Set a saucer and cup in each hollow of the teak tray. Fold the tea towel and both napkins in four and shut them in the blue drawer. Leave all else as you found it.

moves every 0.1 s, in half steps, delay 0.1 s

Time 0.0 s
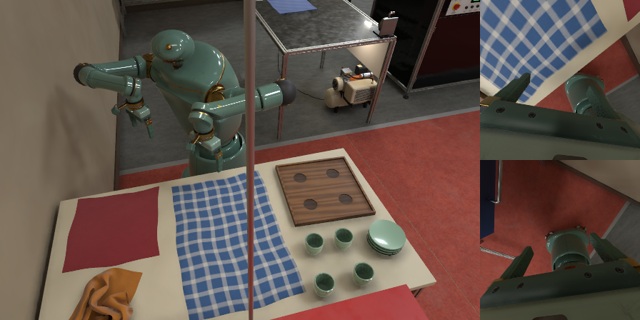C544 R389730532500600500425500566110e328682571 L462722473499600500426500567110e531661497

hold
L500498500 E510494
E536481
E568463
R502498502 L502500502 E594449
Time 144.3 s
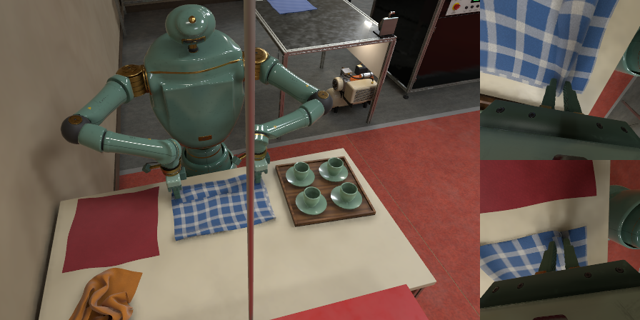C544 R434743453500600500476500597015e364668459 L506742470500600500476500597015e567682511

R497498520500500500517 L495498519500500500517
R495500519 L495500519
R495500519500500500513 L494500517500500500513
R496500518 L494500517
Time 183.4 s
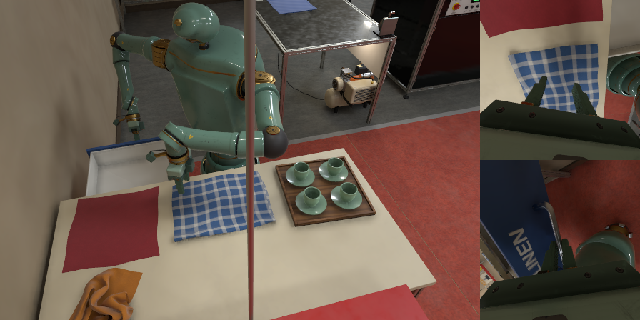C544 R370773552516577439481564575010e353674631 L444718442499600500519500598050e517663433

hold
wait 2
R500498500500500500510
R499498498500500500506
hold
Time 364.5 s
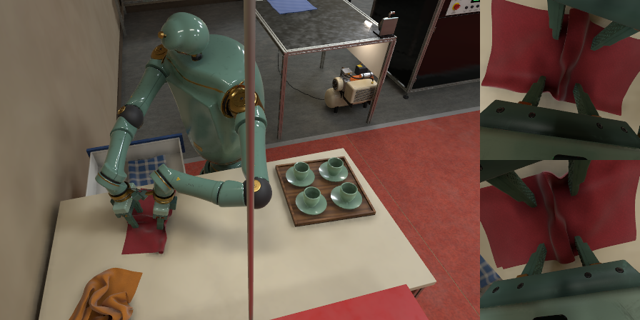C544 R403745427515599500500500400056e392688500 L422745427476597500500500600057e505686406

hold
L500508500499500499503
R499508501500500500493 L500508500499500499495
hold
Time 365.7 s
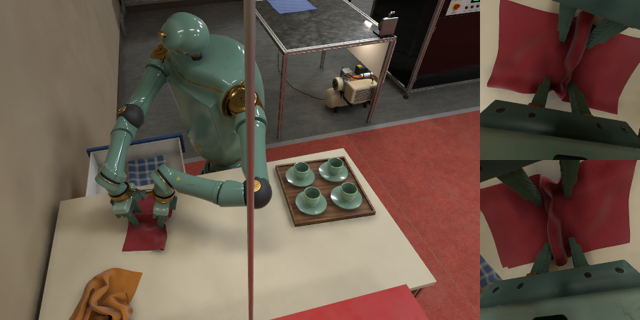C544 R403745427516599500500500400034e393687500 L422745427476597499500501600036e505686406

L501508499500500500503
hold
R499508501500500500490 L501508501501500499490
R499508501500500500490 L501508501500500497490
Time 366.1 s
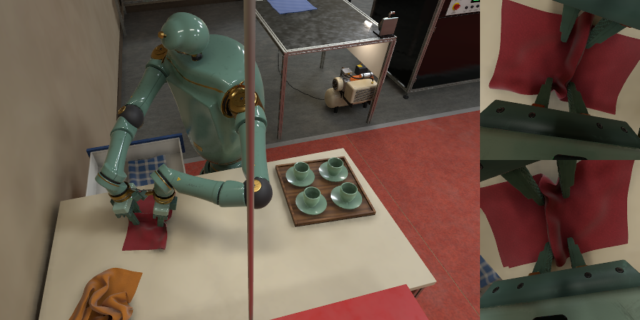C544 R403745427515599500500500400029e393688500 L422745427475597500500500600030e505686406

R499508501500500500503 L501508499499500499500
hold
R499508501501500501492 L501508499500500500493
R499508501503500500490
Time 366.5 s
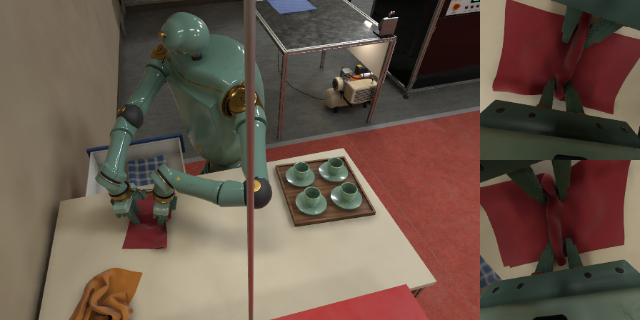C544 R403745427515599499500499400023e392688500 L422745427476597500500500600021e505686406

hold
hold
R499508501500502500500
hold
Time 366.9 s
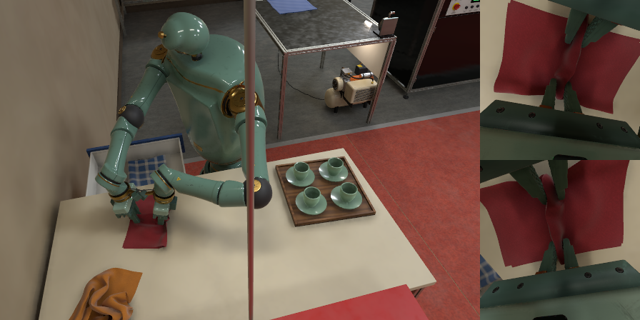C544 R403745427515599500500500400014e393687500 L422745427475597500500500600016e505686406

hold
R499508501500500500493 L501508499499500499492
R499508501500500500493 L501508499499500499492
L503508500501500499494
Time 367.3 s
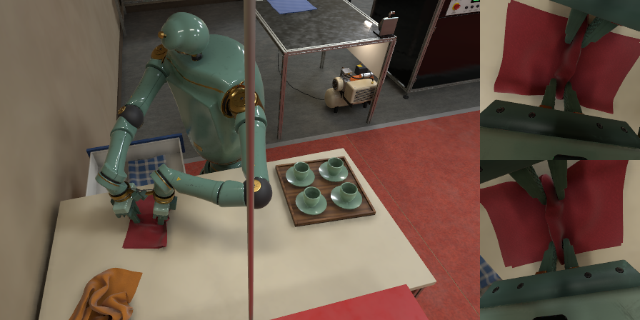C544 R403745427515599499499499400014e392688500 L422745427475597500500500600015e505686406

L501508501501500499495
hold
L501508501
hold
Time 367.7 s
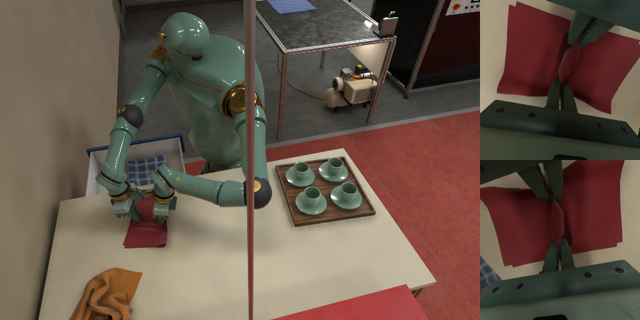C544 R403745427515599499499499400006e392688500 L422745427476597500500500600005e505686406

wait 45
R497502500 L501504501
R497496500 L501498501
R499488501 L501490501
R500482503501500501495 L501482501500500500490
R501478501 L501478501
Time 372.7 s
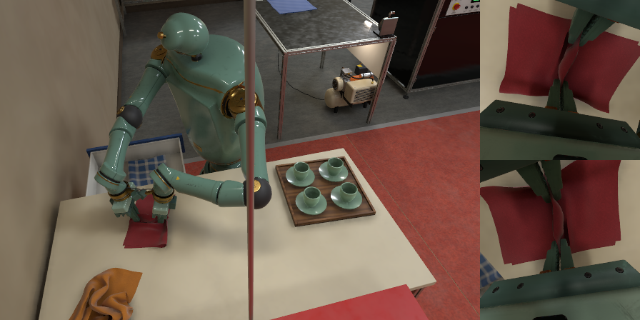C544 R403744427515599500499500400005e392688500 L422743427476597500500500600003e505686406

R501478501501500499500 L501480501500502500500
R500478500 L500478500
R499476501 L499476501
R500472503 L499472501
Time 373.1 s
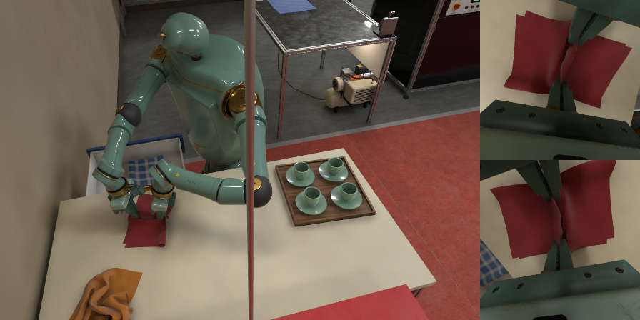C544 R403739427516599500499500400003e391686500 L422739427476597500501500600003e505683405

R500466503 L500466503503502500500
R500462503500502500500 L500462503
R500460503 L499462501500502500500
R500462503 L499462501
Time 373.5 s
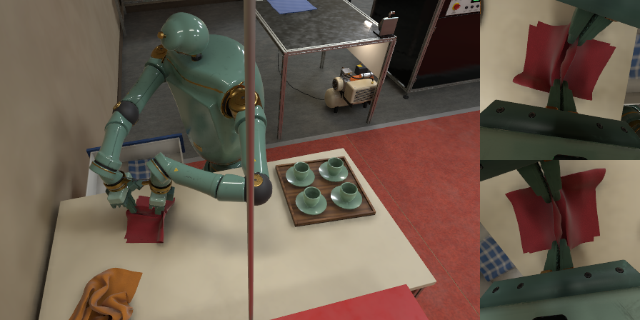C544 R403732428515599500498500400003e389683500 L422731427476597501502500600003e505680405

R500462503500502500500 L499460504
R502462504 L499460504500502500500
R500462506 L499462504
R498464511501504499500 L496464507500506500500
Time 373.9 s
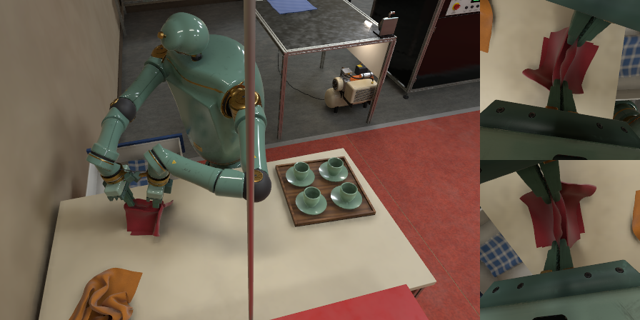C544 R403723428515599500497500400003e388680500 L421723428476597501503500600003e504676404

R495468517501510499500 L492468512500510500500
R493474526500518500500 L487474515501518499500
R492478533500526500500 L485480516501526499500
R491484540501530499500 L486484519500528500500
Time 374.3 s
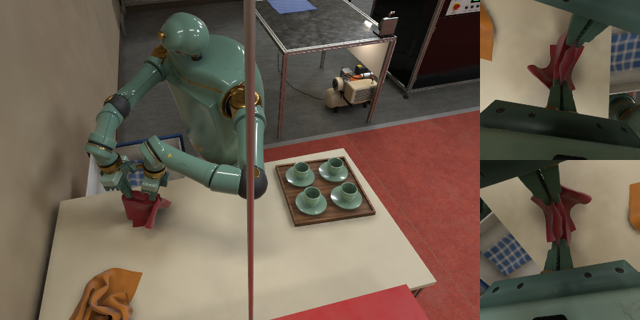C544 R402717432515599498487500401003e382678503 L419717430477597503513500599003e501673403

R491486543501530499500 L484486521500530500500
R490486545501530499500 L483486522500530500500
R488488543501530499500 L483486522500530500500
R491488540501528499500 L483488522500528500500
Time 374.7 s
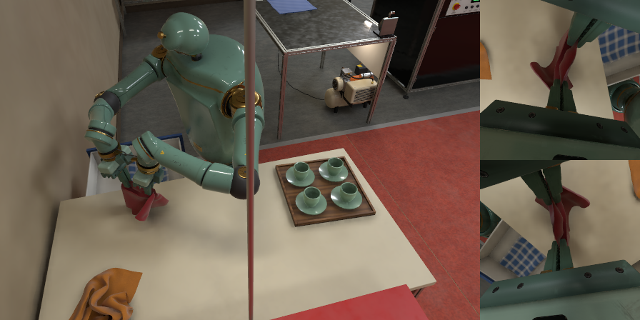C544 R400714440515599495468500405003e370679510 L416714434478597508532500595003e496672403

R491490535501524499500 L486490519499524499500
R495492527501518499500 L491490513499518499500
R496494520501514499500 L494492510500514500500
R498496511
